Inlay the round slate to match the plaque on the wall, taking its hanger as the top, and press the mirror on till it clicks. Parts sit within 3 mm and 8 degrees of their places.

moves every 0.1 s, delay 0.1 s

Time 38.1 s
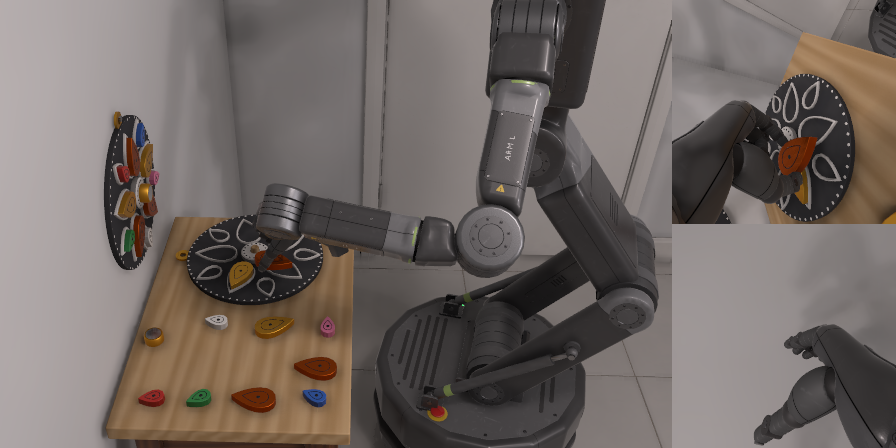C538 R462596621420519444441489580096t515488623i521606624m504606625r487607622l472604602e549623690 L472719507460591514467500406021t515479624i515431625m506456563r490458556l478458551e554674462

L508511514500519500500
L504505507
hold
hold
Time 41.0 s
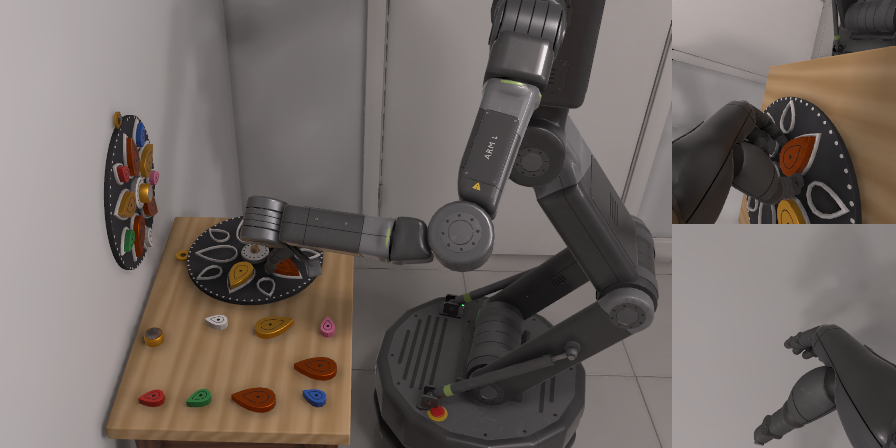C538 R462597621420520444441489580096t515488623i521606624m504606625r487607622l472604602e549623690 L476728514467591525440500420026t516482624i515428625m506455563r490457556l478458550e547676467

L505475488500497500500t500505500m500500506r500501503l500501504
L511480475500494500500t500503500m500500506r500501507l501502504
L516486461501490500500m500500506l501501505
L518491451501487500500m500501505l501501504
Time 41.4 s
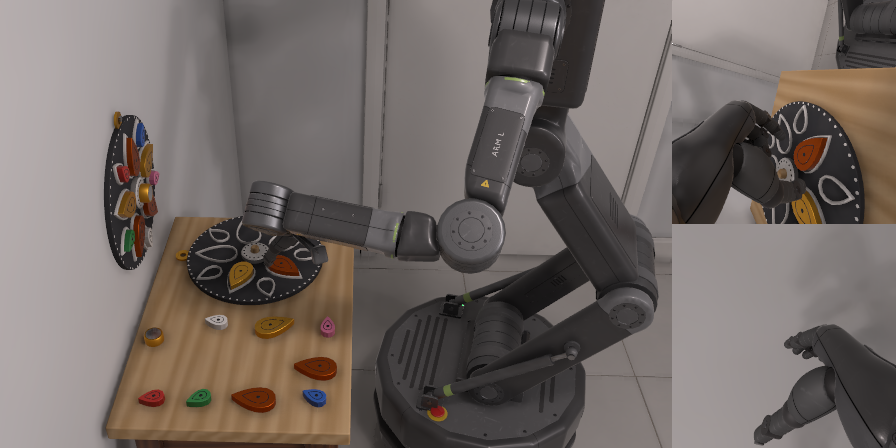C538 R462597621420519444441489580096t515488623i521606624m504606625r487607622l472604602e549623690 L477718508466591523444500417036t515488624i515418625m506455569r490459560l478460554e551672461

L519494447500486500500r500500502l500499503
L519496448499486500500r500500502l500500502
L519499447499486500500m500500501
L519502448500486499500
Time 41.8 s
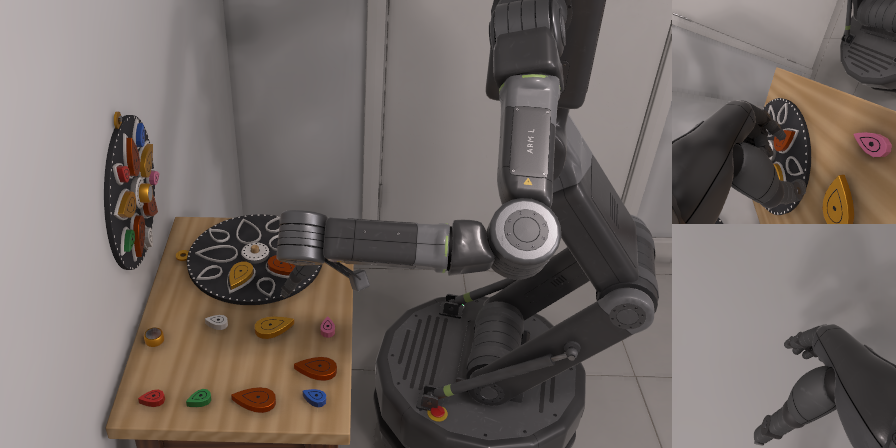C538 R463596620420519444441489580096t515488623i521606624m504606625r487607622l472604602e549623690 L485715485461591516462500408037t515489624i515418625m506456574r490459565l478461559e567666453

L518506448500486499500
L518510449499487500500
L515516458499489500500
L511519471499492500500
